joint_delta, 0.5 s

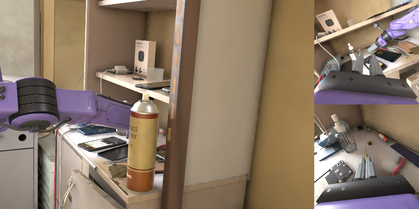R joints 93 7 55 36 21 -44 107, 752 16 28, 41 80 -45, 89 -45 1, 4. L joints 144 -13 27 131 -11 97 112, 527 57 99, 98 -18 0, -15 -85 -50, 21. Torso joints 484. Camera 237 -937 350, 50 84 -19, 86 -50 7

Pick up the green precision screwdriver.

R662630446907471719438496 L500500500500500500500500
